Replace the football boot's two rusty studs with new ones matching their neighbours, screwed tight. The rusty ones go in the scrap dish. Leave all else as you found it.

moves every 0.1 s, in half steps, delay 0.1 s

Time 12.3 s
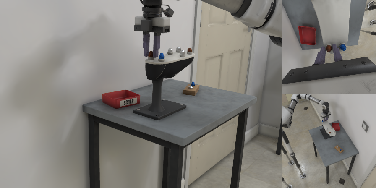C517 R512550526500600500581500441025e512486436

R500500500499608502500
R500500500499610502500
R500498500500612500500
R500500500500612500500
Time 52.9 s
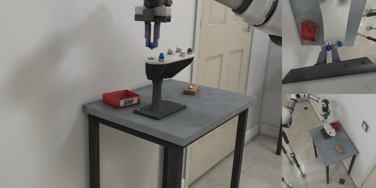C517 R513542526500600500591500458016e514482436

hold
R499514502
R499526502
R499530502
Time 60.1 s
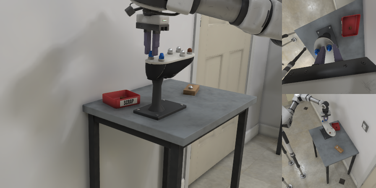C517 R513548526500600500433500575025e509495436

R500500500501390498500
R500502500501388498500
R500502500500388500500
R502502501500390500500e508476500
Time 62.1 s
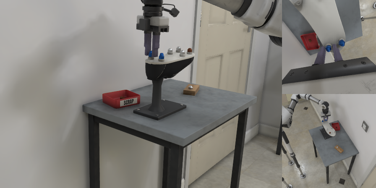C517 R513549526500600500564500423025e512485436

R500500500500502500500
R500500500500508500500
R502500499500526500500
R502500499498548499500
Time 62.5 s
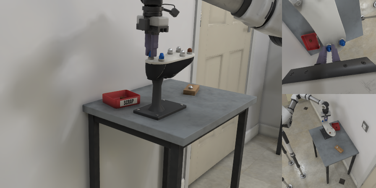C517 R512549526500600500563501422016e512486436

R502498499498578499494
R502498499500600500500
R502498499500610500500
R502498499500612500500e491534503
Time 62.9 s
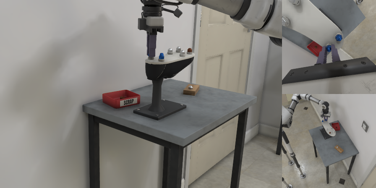C517 R512549526500600500513500401016e511490436

R501498498499612502500
R501498498499612502500
R501498498500614500500
R501498498500612500500
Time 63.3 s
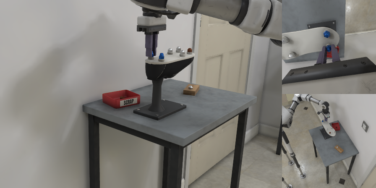C517 R512549527500600500436500423016e509496436

R501498498499612502500
R501498498499612502500
R501498498500612500500
R501498498500612500500
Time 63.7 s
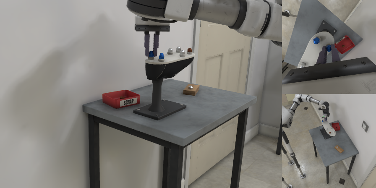C517 R513549527500600500400500497016e508500437

R501498498499612502500
R501498498501610502500
R501498498501610502500
R501498498499612502500e501496498
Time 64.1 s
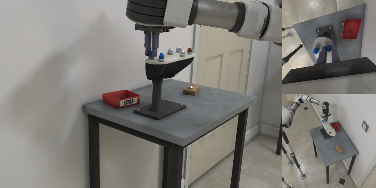C517 R513549527500600500431500572016e507504437

R501498498499612502500e502486501
R499498498499610502500
R499496498499610502500
R499496498499612502500
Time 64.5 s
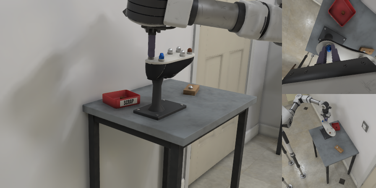C517 R513550526500600500507500600016e507504437

R501496498499612502500e502486501
R500496500499610502500e502480499
R501496498501610502500
R501496498501604502500
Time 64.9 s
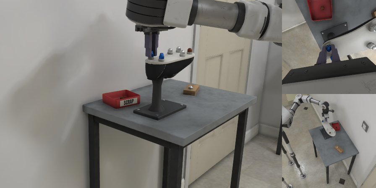C517 R513550526501600500578500562016e508504437

R501496498499566502500
hold
R500496500500504500500
hold
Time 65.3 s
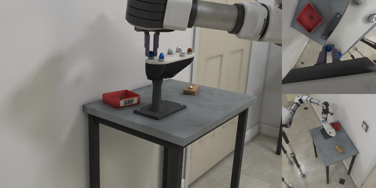C517 R513550526500600500599500517016e507506437

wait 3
R500494500
hold
hold
R500492500500498500510
R500492500500498500509
R500492500500496500500
R500492500500492500500
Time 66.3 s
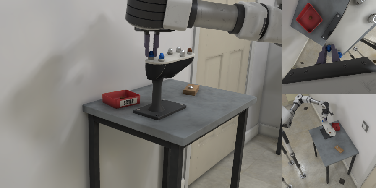C517 R513550526500600500598500517016e507506437

R501494498500474500500
R502502499500452500500
R500502500498424499500
R500500500499402498500
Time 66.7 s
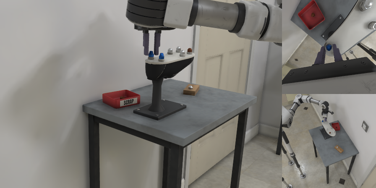C517 R513549526500600501593500537025e508504437

R502500501501392498500
R500500500500390500500
R500500500500388500500
R500500500501388498500
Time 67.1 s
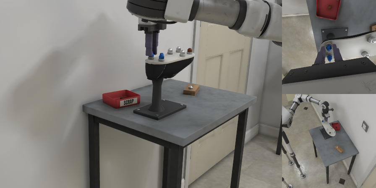C517 R513549526500600500541500591025e508500437

R500500500501390498500
R500500500500390500500
R501500498500388500500
R501500498501388498500
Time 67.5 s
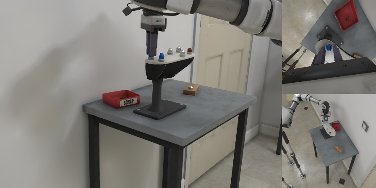C517 R513549526500600500460500592025e509495436

R500500500501388498500
R500500500500390500500
R500498500500390500500
R500498500501388498500e508476500
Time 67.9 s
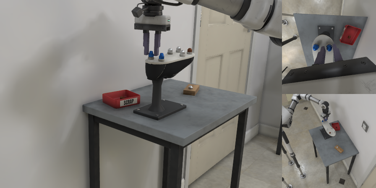C517 R513549526500600500405500532025e511488436

R500500500501388498500e498506499
R500500500500390500500
R500500500500390500500e502494501
R500500500500388500500e498508501
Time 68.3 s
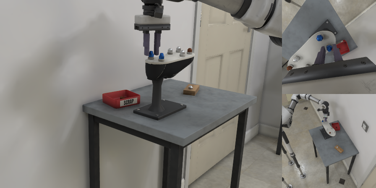C517 R513548526500600500413500451025e512486436

R500500500501388498500
R500500500501390498500e500502500
R500498500500390500500e498508501
R500500500500388500500
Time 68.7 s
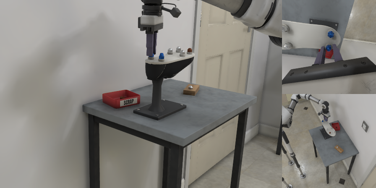C517 R513548526500600500478500402025e512486436

R500500500500388500500e501494502
R500500500499396498500e498506501
R500500500501436498500
R500500500500478500500
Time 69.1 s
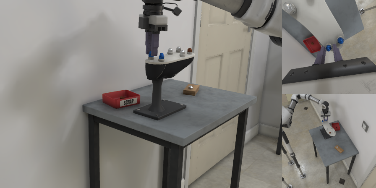C517 R513548526500600500548500412025e512486436

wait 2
R500500500500500500500
hold
R500500500500500500485
hold
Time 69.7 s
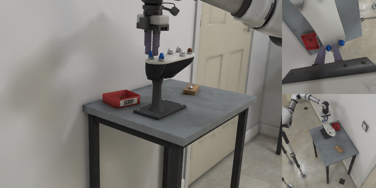C517 R513548526500600500564500423025e512486436

R500500500500502500500
R500500500500506500500
R501500498498518499500
R501500498500536500500
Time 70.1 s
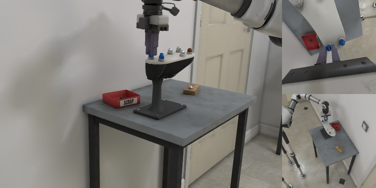C517 R513548527500600501561500421016e512486436

R501500498500562500493
R501500498499588502500
R501500498499604502500e489534501
R501500498499610502500
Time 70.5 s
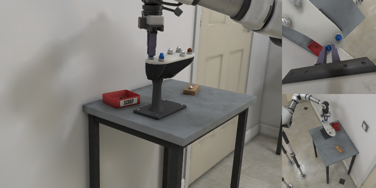C517 R513548527500600501513501401016e511489436

R501500498500612500500
R501500498499612502500
R501498498499612502500
R501498498499612502500
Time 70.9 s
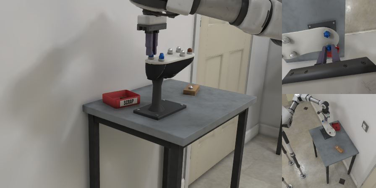C517 R513548526500600501435500424016e509496436

R501498498499612502500
R500498500499610502500
R500498500499610502500
R500498500499612502500
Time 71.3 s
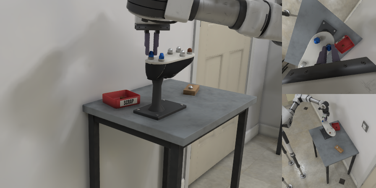C517 R513548526500600501400500497016e508500436

R501498498499612502500e496524505
R501498498499610502500
R502498499499610502500e502486499
R502498499499612502500
